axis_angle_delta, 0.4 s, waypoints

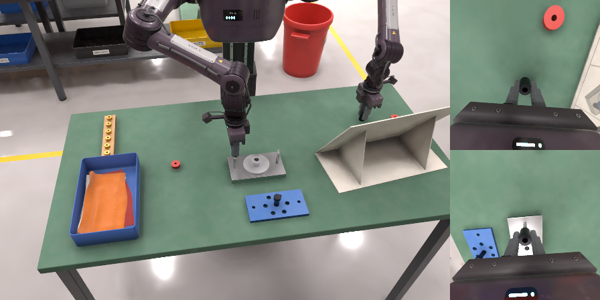R 451 -39 974, 0 0 -100, -99 -11 0, 23. L 195 486 887, -1 0 -100, 98 20 -1, 22. Base. Camera 1329 -88 1872, -70 1 -72, 3 100 -1

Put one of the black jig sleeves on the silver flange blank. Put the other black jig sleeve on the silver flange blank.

right position: 0.1 0.0 -1.0; gripper: 0.0
left position: 0.0 0.0 0.0; rotation: 0.88 -0.47 -0.01 0.1; gripper: 0.0
base: 0.0 0.0 0.0
